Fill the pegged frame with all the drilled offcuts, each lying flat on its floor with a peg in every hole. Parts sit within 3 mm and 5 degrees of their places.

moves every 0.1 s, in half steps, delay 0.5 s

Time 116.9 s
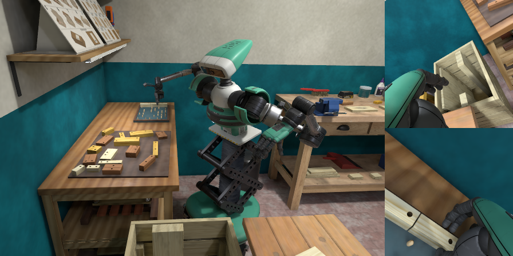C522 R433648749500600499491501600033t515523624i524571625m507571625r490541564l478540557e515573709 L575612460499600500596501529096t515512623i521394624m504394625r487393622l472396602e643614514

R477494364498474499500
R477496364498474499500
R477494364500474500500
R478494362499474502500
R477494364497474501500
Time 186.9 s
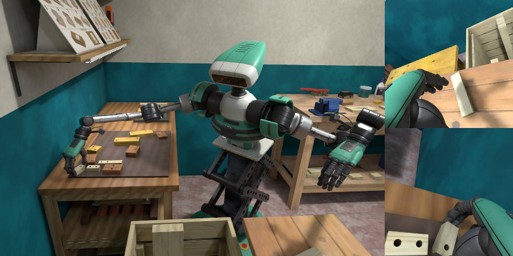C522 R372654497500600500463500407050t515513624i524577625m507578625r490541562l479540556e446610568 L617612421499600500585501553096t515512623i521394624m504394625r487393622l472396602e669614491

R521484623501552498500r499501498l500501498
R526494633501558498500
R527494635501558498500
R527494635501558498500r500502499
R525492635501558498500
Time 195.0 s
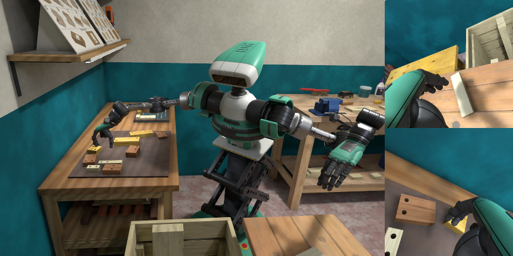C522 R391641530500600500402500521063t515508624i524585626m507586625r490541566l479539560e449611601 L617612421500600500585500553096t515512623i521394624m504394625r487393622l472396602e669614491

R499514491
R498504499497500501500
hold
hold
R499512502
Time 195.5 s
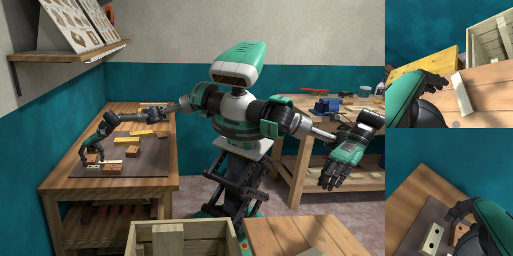C522 R388645502501600501400501497063t515508624i524585626m507586625r490541566l479539560e448617578 L617612421500600500585500553096t515512623i521394624m504394625r487393622l472396602e669614491

R499526502500498500500t500503500i500498500m500497500
R500536500t500505500i500496500m500495500
R498532499t500505500i500496500m500495500
R500520500t500505500i500495500m500495500
R500508500t500504500i500495500m500495500
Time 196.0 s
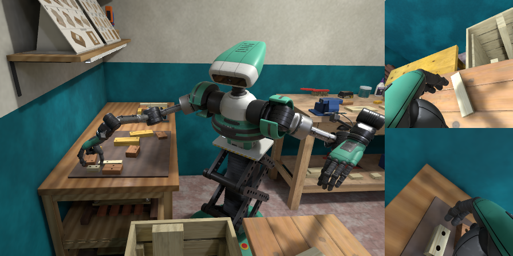C522 R388647500500600500400500495063t515508624i524585626m507586625r490541566l479539560e448618577 L617612421499600500585501553096t515512623i521394624m504394625r487393622l472396602e669614491

Rt500499500i500495500m500499500
Rt500506499i500498499m500498499
Rt500513499i499496500m499495499r500500497l500500497
Rt501519498i499494499m499493498
Rt501517498i499493499m500492498r500500497
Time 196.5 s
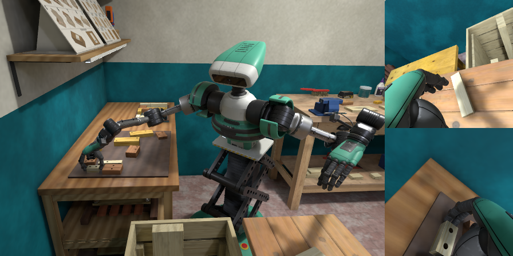C522 R387654500500600500400500495053t515512624i524581626m507580626r490541566l479539560e449620578 L617612421499600500585501553096t515512623i521394624m504394625r487393622l472396602e669614491

Rt501518498i499491499m500490498r500500497l501500498
Rl501501498
R500490500r500500497l501501498
R500474500r500500497l500500498e494486500
R501448511500504500500
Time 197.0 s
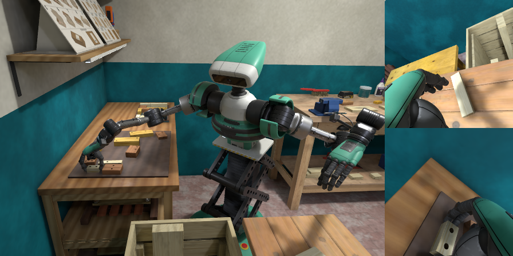C522 R387654500500600500400500495050t515514624i524579626m506579625r490541564l479540557e449620578 L617612421499600500585501553096t515512623i521394624m504394625r487393622l472396602e669614491

R503424528500512500500t501518497r500501497l500500498
R509426562500528500500
R515456602500546500500
R518484632501558498500r499501499l500501499
R520494643501564498500e507482589
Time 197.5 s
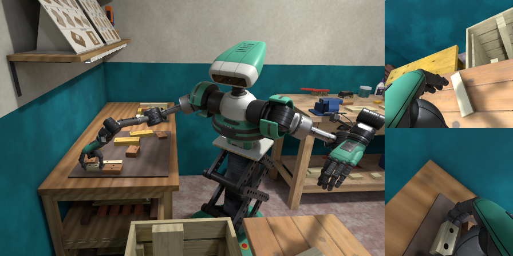C522 R387651500500600500400500495050t515514625i523579625m506579625r490541559l479540554e448619578 L617612421500600500585500553096t515512623i521394624m504394625r487393622l472396602e669614491

R520494643503564499500
R521494642503564499500
R521494642503564499500
R520494643503564499500
R522496644503564499500
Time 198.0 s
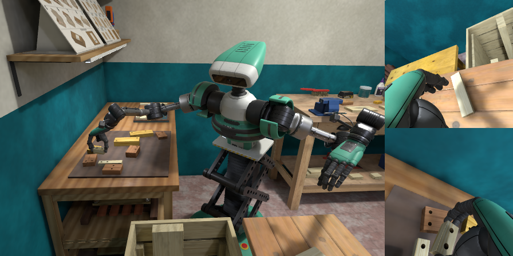C522 R391639522500600499404500528050t515514624i523579626m506579625r490542557l479541552e448615589 L617612421499600500585501553096t515512623i521394624m504394625r487393622l472396602e669614491

R525496643503564499500
R529494642503564499500e544354571
R532494641501564498500
R534496642501566498500
R534498640501564498500
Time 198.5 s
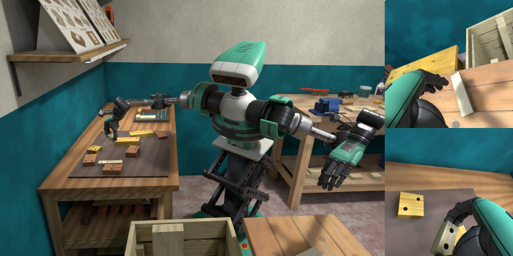C522 R396638556500600499432500573050t515514624i523579626m506579625r490542556l478541552e452606610 L617612421499600500585501553096t515512623i521394624m504394625r487393622l472396602e669614491

R537500638501564498500
R539500639501564498500
R542500636503564499500
R544500634503562499500
R547502633503562499500
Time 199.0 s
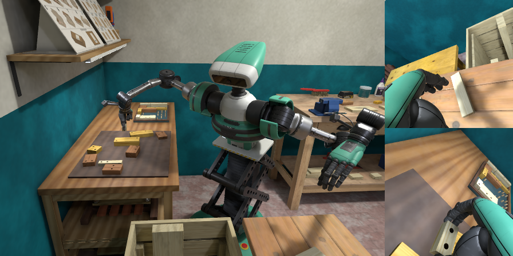C522 R404637591500600500480500598050t515514624i523579626m506579625r490542556l478541552e463575627 L617612421499600500585501553096t515512623i521394624m504394625r487393622l472396602e669614491

R549504634503562499500
R549504632502562501500
R552504631502560501500
R552504631500560500500e522506518
R554506631501560498500
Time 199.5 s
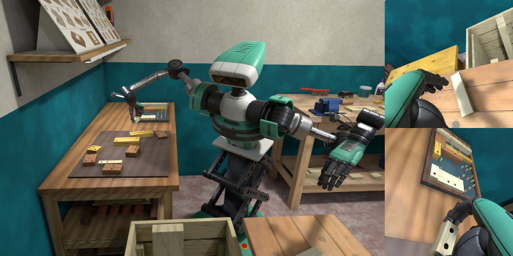C522 R414638625500600499534500594050t515514624i523579626m506579625r490542556l478541552e477561633 L617612421499600500585501553096t515512623i521394624m504394625r487393622l472396602e668614491

R553508629501562498500
R553508629503562499500
R551508626503558499500
R549512619503554499500
R538518595502544501500
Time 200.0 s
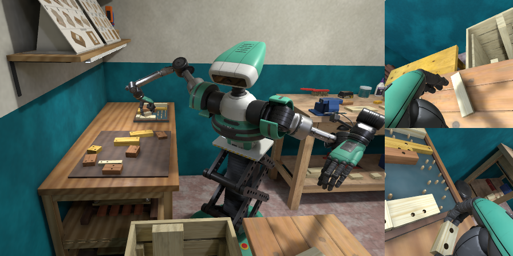C522 R428639658500600499577501564050t515514624i523579626m506579625r490542556l478541552e485559637 L617612421499600500585501553096t515512623i521394624m504394625r487393622l472396602e669614491

R524526561502528501500
R510524528502514501500
hold
hold
hold
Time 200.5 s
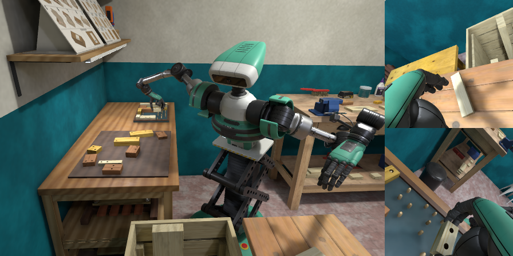C522 R441642689500600499598500518050t515514624i523579626m506579625r490542556l478541552e483567640 L617612421499600500585501553096t515512623i521394624m504394625r487393622l472396602e669614491

hold
R504508501501498503500
R506516502501498504500
R506518502501498504500
R502514501
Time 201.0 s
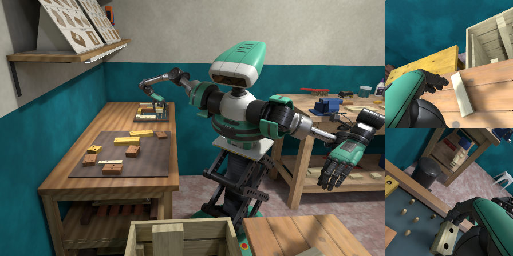C522 R443646694500600500600500509050t515514624i523579626m506579625r490542556l478541552e480574640 L617612421499600500585501553096t515512623i521394624m504394625r487393622l472396602e669614491

R500514500
R498514499t500513498i500493499m500493499r500501499
R499510502t500504500i500498500m500498500r500501500
R499504502t500499500i500501500m500501500r500499500
Rt500499500i500502500m500501500r500499500
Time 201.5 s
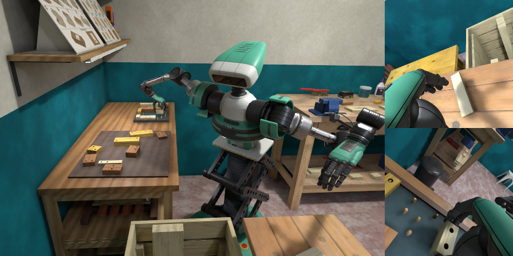C522 R444649695498600501599502510050t515514624i523579626m506579625r490542556l478541552e481573641 L617612421499600500585501553096t515512623i521394624m504394625r487393622l472396602e669614491

Rt500499500i500502500m500502500
Rt500498500i500502500m500502500
Rt500495500i500505500m500505500r500500501l500499501
Rt500496500i500504500r500499504l500499504
Rt500498500i500502500l500499503
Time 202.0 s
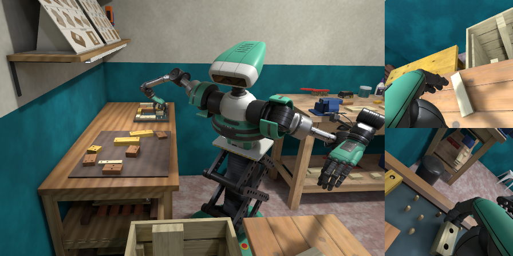C522 R443651695498600501599502510052t515513625i524580626m506580626r490542556l478541551e481575641 L617612421499600500585501553096t515512623i521394624m504394625r487393622l472396602e669614491

Rr500499506l501499505
Rl501499504
Rr500500504l501499504
Rr500500502l500500502
Rm500502500r500500502
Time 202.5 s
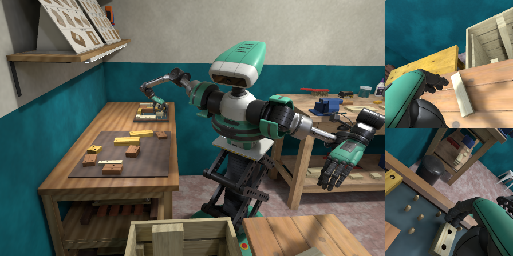C522 R443651695498600501599502510062t515508625i524585626m506584625r490541559l478540554e481575641 L617612421499600500585501553096t515512623i521394624m504394625r487393622l472396602e669614491

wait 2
R502484501
R499466496501496498500t500497500i500503500m500505500
R492452474499480497500t500492500i500509500m500509500
R482452446499458497500t500487500i500514500m500513500
R473464422501438498500t500488500i500511500m500510500
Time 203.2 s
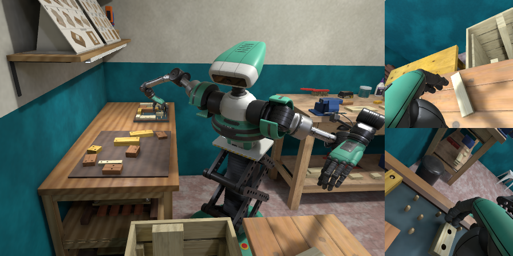C522 R443651695498600501599502510062t515508624i524585626m506585625r490540566l478539559e481575641 L617612421499600500585501553096t515512623i521394624m504394625r487393622l472396602e669614491

R467482407500428500500
R463494402500424500500
R463496402498422499500e530462493
R465496402498422499500e527472494
R465496402498424499500
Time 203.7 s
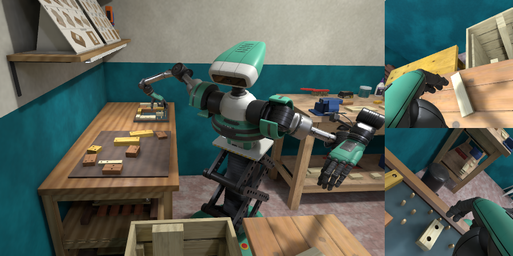C522 R441642688499600500596501529085t515497625i524598626m506597626r490540566l478539559e484567640 L617612421500600500585501553096t515512623i521394624m504394625r487393622l472396602e669614491

R465498400498424499500
R465496402500424500500
R465496402500422500500
R464496404498424499500
R464496404498424499500
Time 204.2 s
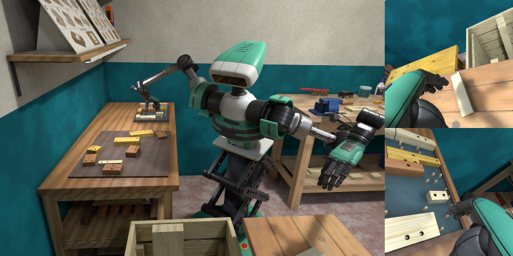C522 R432640664499600500558500582093t515493624i524600626m506600626r490540566l478539559e493554638 L617612421500600500585500553096t515512623i521394624m504394625r487393622l472396602e669614491

R464496404498424499500
R465498402498422499500
R465500402498422499500
R465500402498424499500
R464500404497424501500
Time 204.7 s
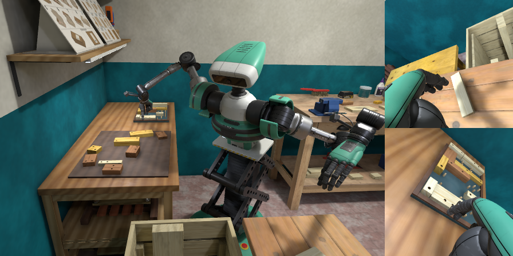C522 R423639639500600500495499600093t515493624i524600626m506600626r490540566l478539559e495550636 L617612421500600500585501553096t515512623i521394624m504394625r487393622l472396602e668614491

R464500404497424501500
R464500404498422499500
R465502402498422499500
R463504402498424499500
R462504403497424501500
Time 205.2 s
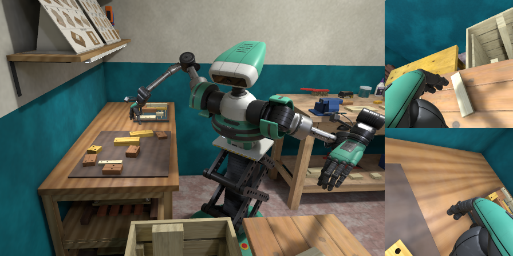C522 R414638615500600501434500575093t515493624i524600626m506600626r490540566l478539559e495551636 L617612421499600500585501553096t515512623i521394624m504394625r487393622l472396602e669614491

R462504403497424501500
R464504404498424499500
R462506403498424499500
R462506403498422499500
R462506403498422499500
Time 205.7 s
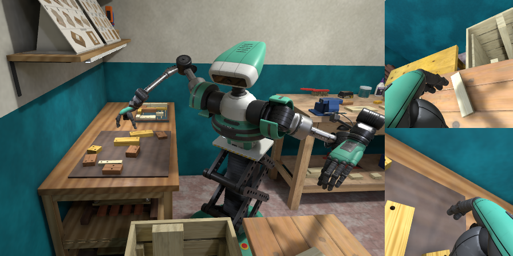C522 R405639591500600501402500518093t515493624i524600626m506600626r490540566l478539559e489555637 L617612421499600500585501553096t515512623i521394624m504394625r487393622l472396602e668614491

R462506403496422499500
R462506403498424499500
R462506403498422499500
R462506403497422501500
R462506403497422501500
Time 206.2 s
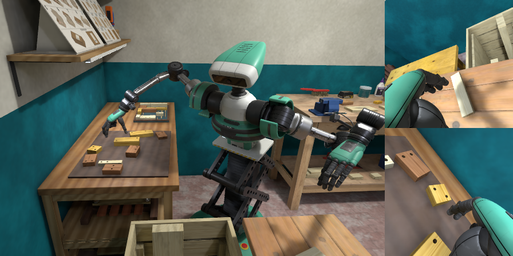C522 R395640566500600501412500452093t515493624i524600626m506600626r490540566l478539559e476565634 L617612421499600500585501553096t515512623i521394624m504394625r487393622l472396602e669614491

R464508404499424502500e434602367
R469512410500430500500e444570349
R470512417499436502500
R478518434499448502500
R486524453499462502500
